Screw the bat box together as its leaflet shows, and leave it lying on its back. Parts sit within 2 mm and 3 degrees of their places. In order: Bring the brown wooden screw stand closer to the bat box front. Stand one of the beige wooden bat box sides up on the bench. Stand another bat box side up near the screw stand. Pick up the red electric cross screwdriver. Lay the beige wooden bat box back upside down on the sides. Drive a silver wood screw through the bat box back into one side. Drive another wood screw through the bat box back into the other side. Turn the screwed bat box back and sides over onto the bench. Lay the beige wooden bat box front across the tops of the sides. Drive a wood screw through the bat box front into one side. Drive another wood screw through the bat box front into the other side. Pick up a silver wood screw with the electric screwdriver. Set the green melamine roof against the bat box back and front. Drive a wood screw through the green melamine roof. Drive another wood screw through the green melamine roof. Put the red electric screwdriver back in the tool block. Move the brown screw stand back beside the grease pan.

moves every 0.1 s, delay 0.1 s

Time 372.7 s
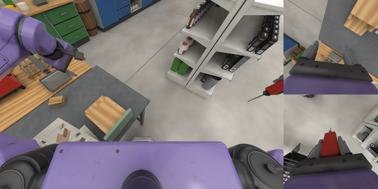C560 R655586313502600500491500600046e634563239 L423580335493591541463536415077e369560258 E500560

B500500522
R499498500 B500500526
B500500531
R499499501 B500500535
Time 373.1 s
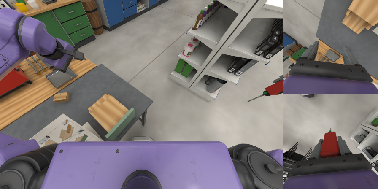C560 R655586313502600500491500600046e634563240 L423580335493591541463536415077e369560257 E500560

L498500499 B500500539
B500500543
B500500547
B500500551
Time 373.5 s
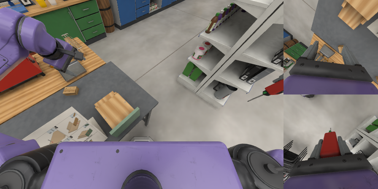C560 R655586313502600500491500600046e634563241 L423580335493591541463536415077e369560256 E500560

R499498500 B500500555
B500500558
B500500562
R498499500 B500500565
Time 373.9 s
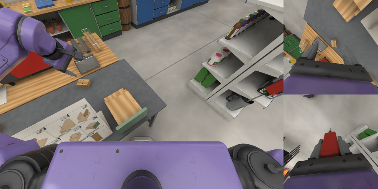C560 R655586313502600500490500600046e634563241 L423580335493591541463536415077e369560255 E500560

B500500569
B500500571
B500500574
L499500499 B500500577
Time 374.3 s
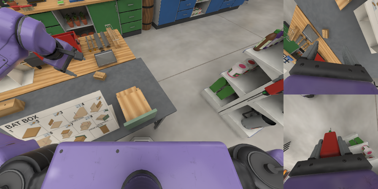C560 R655586313502600500491500600046e634563242 L423580335493591541463536415077e369560254 E500560

B500500580
B500500582
R499498500 B500500584
B500500586
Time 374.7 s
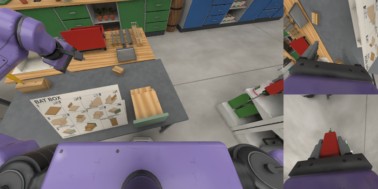C560 R655586313502600500491500600046e634563242 L423580335493591541463536415077e368560254 E500560

B500500589
B500500590
R499499499500499499500 B500500592
B500500592
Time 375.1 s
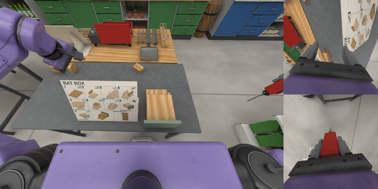C560 R655586314502600500491500600046e634564243 L423580335493591541463536415077e368560253 E500560

L499500499 B500500594
B500500594
R499498500 B500500595
B500500595
